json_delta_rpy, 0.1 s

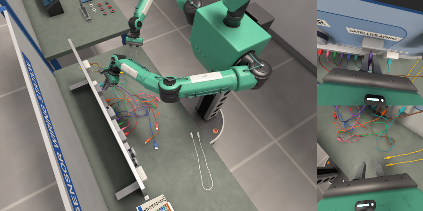R 401 -411 178, 35 45 -82, 79 -62 0, 27. L 680 -227 217, 58 0 -82, 0 -100 0, 11. Base. Camera 754 497 1216, -26 -40 -88, -87 49 3

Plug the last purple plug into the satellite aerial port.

{"left": {"position": {"x": 4.0, "y": -0.1, "z": -0.2}, "grip": 0.00}}
